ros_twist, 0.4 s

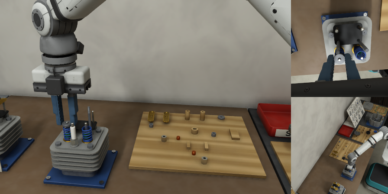R 419 535 142, 0 0 -100, 0 -100 0, 21. Base. Camera -137 285 450, 91 12 -40, 13 -99 0

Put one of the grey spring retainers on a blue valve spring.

twist: {linear: {x: 0.000, y: 0.000, z: -0.006}, angular: {x: 0.01, y: 0.00, z: 0.00}}
gripper: {position: 0.036}
cmd_vel: {linear: {x: 0.000, y: 0.000}, angular: {z: 0.000}}
